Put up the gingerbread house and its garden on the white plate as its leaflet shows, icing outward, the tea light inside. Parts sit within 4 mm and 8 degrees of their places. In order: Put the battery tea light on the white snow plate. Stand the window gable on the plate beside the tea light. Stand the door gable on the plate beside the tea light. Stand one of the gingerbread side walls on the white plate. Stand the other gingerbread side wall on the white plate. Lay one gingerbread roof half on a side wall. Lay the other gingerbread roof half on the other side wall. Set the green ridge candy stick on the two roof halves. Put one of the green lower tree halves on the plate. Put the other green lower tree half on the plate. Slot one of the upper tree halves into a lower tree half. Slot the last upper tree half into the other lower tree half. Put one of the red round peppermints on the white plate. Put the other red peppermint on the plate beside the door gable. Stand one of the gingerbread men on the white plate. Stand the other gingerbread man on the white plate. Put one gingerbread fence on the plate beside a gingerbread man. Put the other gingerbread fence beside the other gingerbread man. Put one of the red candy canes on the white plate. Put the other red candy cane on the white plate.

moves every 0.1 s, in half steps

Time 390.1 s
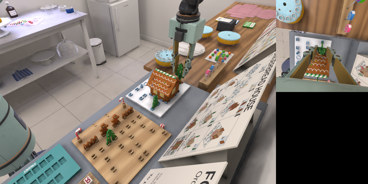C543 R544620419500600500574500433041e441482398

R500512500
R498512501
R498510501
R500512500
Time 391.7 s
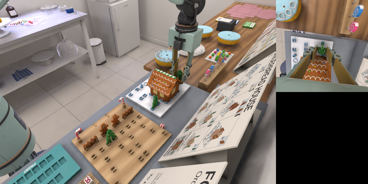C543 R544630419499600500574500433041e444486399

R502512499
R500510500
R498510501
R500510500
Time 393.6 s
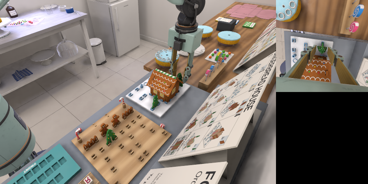C543 R544628419500600500574500433053e444485398

R496410496500504500500
R486414485498510501500
R464426464499516503500
R443436446501522502500
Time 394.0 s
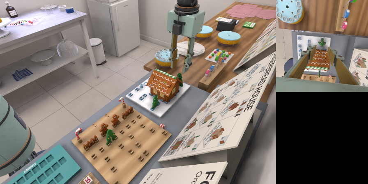C543 R540611416500600499570499428053e436474395

R428450429501530502500
R422464421499536503500
R417476416499542503500
R415482415499548503500
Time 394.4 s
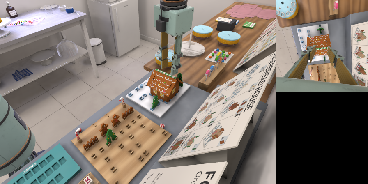C543 R527603402501600500553499415053e422458386

R413488416500556504500
R416494417498560505500
R415500415498562505500
R414502414498564505500
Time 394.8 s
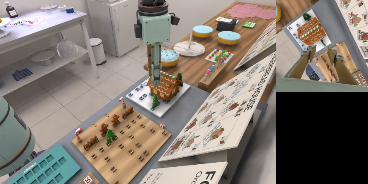C543 R507601382502600501509500400053e410447376

R415506415498564505500
R416510417498560505500
R415514415497556504500
R416518413497552504500
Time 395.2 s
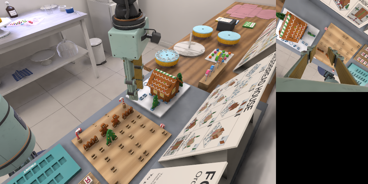C543 R489602364501600501464501407053e400439367

R417522416497544504500
R418530418497538504500
R420538422497532504500
R429544431497524504500
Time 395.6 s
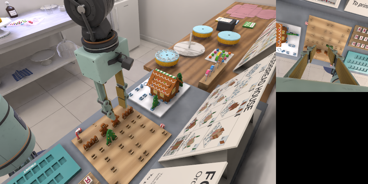C543 R472608347502600501439502421053e393436358

R451546451497518504500
R472542471497512504500
R489532488
R496520496
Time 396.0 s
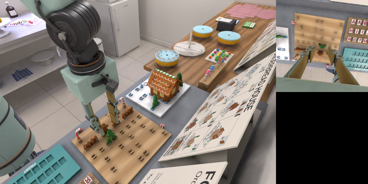C543 R465617339501600501432501427053e395438353

R498508501
R500504500498500501500
R500502500
hold
